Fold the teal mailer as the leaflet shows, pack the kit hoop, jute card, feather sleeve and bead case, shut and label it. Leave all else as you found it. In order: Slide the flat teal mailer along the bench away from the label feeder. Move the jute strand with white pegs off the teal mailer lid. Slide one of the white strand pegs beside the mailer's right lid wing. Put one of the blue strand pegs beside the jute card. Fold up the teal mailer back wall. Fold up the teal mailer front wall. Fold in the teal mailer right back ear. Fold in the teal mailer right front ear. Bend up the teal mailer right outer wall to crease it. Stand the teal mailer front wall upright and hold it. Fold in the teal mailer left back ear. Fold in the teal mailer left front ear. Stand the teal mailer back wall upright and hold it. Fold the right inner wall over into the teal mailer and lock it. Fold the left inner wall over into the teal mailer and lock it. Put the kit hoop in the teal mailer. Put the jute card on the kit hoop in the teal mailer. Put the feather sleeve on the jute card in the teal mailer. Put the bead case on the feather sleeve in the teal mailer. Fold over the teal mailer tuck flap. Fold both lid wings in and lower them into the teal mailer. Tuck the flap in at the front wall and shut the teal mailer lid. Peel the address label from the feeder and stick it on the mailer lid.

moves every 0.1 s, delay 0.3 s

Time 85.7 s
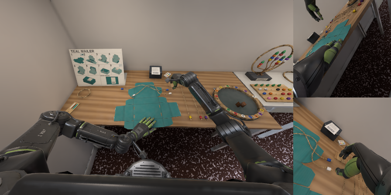C550 R551625390499598520495480598037t515521624i524573626m506573625r491541566l479539559e590600291 L501663311514597518440523424031t556396575i527355596m504346601r482355598l460377585e408592295 E502550

L499501497
L499491498m503509510
L499482503498499501500
L500484517499497501500m502507507r500499500e502485511
L501492531500496501500m499499498r500499499
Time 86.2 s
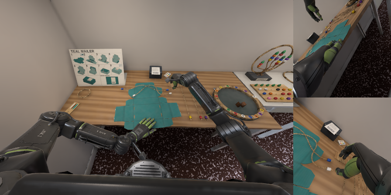C550 R551625390499598520495480598037t515521624i524573626m506573625r491541566l479539559e590600291 L501662310514597518439523424030t556396575i527356596m504346602r483356598l460377585e408591295 E502550

L502497537500496501500m498495495r500499499
L501499537500495500500m498493492r499498498
L501501533500495500500m499495494r499497497e508494509
L501506526500496500500e509497507
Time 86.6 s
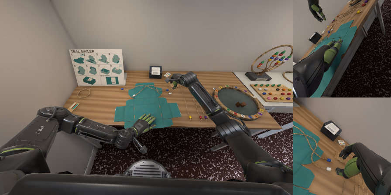C550 R551625390499598521495479598037t515521624i524573626m506573625r491541566l479539559e590600291 L501658317513598517442521421026t556396575i527356597m507354610r483355598l460377585e409587299 E502550

L501511515r500498497e507503502
L500515504r500499499e505508498
L499510499r500501500
L499504498m499501502
